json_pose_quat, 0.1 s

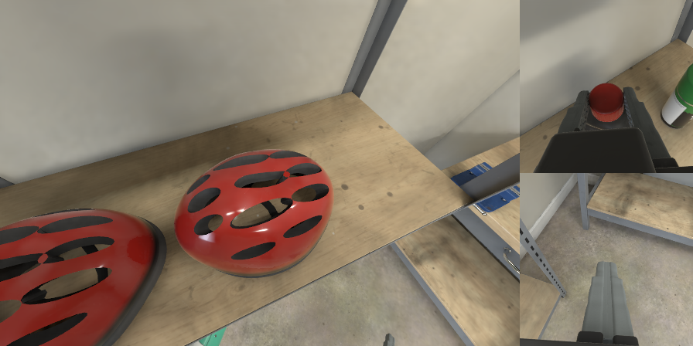R 174 -418 105, 48 -60 -64, -78 -62 0, 0. L 504 42 223, 81 -12 -58, -14 -99 0, 38. Base. Camera 271 2 913, 55 1 -83, 2 -100 0
{"right": {"position": [0.174, -0.418, 0.105], "rotation": [0.184, 0.816, -0.392, 0.382], "gripper": 0.000}, "left": {"position": [0.504, 0.042, 0.223], "rotation": [0.034, 0.886, -0.062, 0.458], "gripper": 0.038}, "base": [0.000, 0.000, 0.000]}

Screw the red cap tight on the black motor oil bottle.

{"right": {"rotation": [0.185, 0.816, -0.392, 0.382]}, "left": {"position": [0.503, 0.043, 0.221], "rotation": [0.105, 0.866, -0.200, 0.447], "gripper": 0.029}}
